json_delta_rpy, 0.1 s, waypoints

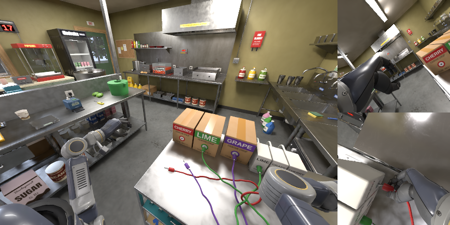R 594 -443 60, 46 61 -64, -7 -70 -71, 9, tips 20 32 126, 30 60 128, 6 52 123, -10 43 55, -22 42 51. L 505 407 258, 70 -11 -70, -70 10 -71, 29, tips 15 -25 125, 24 -69 126, 7 -69 125, -10 -40 66, -22 -39 59. Base. Camera 118 30 639, 82 29 -49, 33 -94 0

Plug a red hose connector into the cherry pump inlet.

{"right": {"position": {"x": 4.2, "y": 2.5, "z": 2.0}, "rotation": {"roll": 0.0, "pitch": 0.2, "yaw": 0.3}, "grip": 0.00, "thumb": {"thumb_x": -0.1, "thumb_y": 39.4, "thumb_z": -19.1}, "index": {"index_x": -10.3, "index_y": -24.7, "index_z": -10.7}, "middle": {"middle_x": -0.7, "middle_y": -11.1, "middle_z": -6.5}, "ring": {"ring_x": -0.1, "ring_y": 0.2, "ring_z": -0.3}, "little": {"little_x": 0.4, "little_y": 0.0, "little_z": 0.0}}, "left": {"position": {"x": 0.0, "y": 1.3, "z": -0.4}, "rotation": {"roll": -0.1, "pitch": 0.0, "yaw": 0.0}, "thumb": {"thumb_x": -0.6, "thumb_y": -0.1, "thumb_z": 0.0}, "index": {"index_x": 0.0, "index_y": -0.8, "index_z": 0.0}, "middle": {"middle_x": 0.0, "middle_y": 0.1, "middle_z": 0.0}, "ring": {"ring_x": 0.0, "ring_y": 0.0, "ring_z": 0.1}, "little": {"little_x": 0.1, "little_y": 0.0, "little_z": 0.0}}, "base": {"forward": 0.2, "left": 0.1, "turn_left": 0.0}}
